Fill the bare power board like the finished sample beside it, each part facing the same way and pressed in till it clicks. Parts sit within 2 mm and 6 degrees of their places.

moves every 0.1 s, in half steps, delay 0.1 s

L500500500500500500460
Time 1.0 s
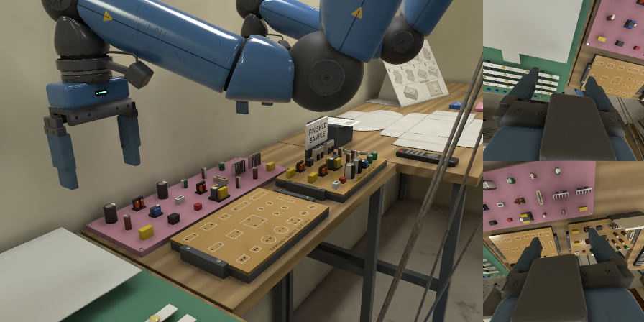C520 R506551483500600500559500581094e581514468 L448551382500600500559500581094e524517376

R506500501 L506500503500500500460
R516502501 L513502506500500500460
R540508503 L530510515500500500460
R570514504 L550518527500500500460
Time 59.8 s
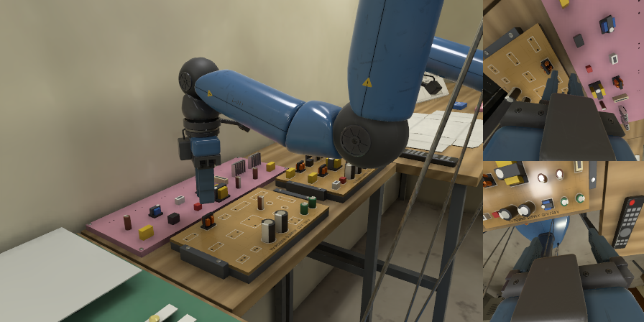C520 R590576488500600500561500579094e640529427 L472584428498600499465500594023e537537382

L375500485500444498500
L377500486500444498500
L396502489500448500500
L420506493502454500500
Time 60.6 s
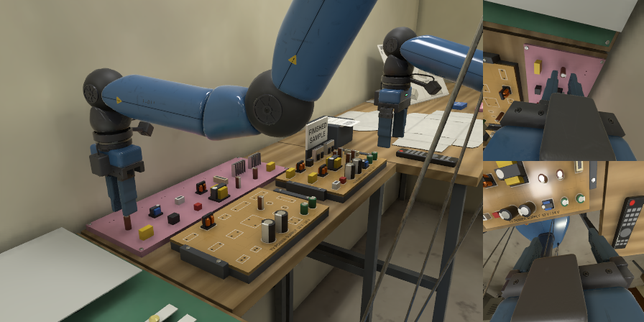C520 R590576488500600500561500579094e640529427 L440587424500600500421500561023e512529390

hold
hold
L500514500
L500528500
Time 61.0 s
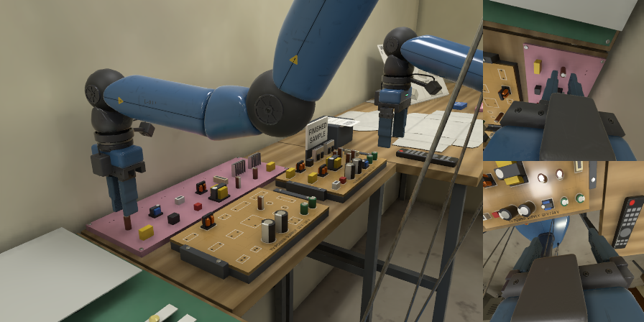C520 R590576488500600500561500579094e640529427 L440588424500600500421500562023e512529390

L500532500
L500526500
L500518500
L500508500
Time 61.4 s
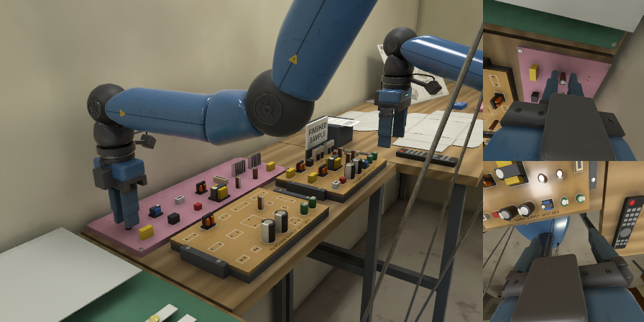C520 R590576488500600500561500579094e640529427 L440594424500600500421500562023e512529390

L500502500
L500500500500500500486
hold
hold
hold
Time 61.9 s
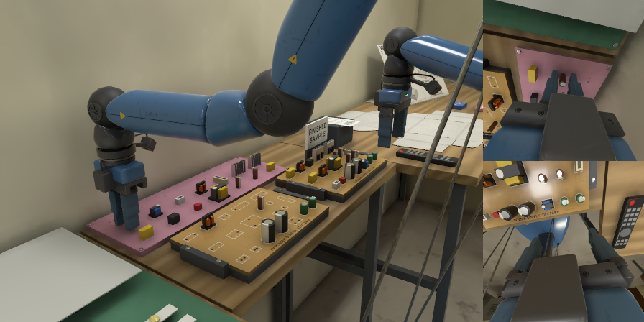C520 R590576488500600500561500579094e640529427 L440594424500600500421500562012e512529390

hold
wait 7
L502484500500502500500
L508468499500510500494
L526452502500540500494
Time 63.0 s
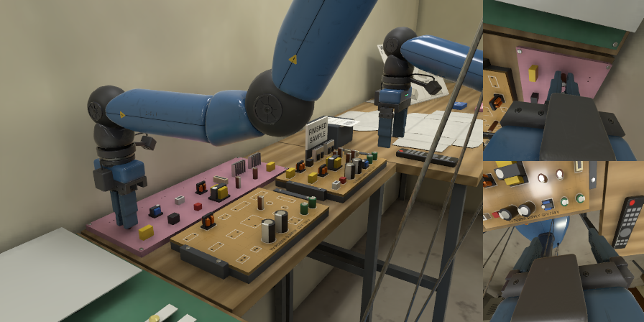C520 R590576488500600500561500579094e640529427 L440592424500600500422500563012e513529390

L548444504500572500494
L572448506500594500500
L588460507500604498500
L592478507498606498500
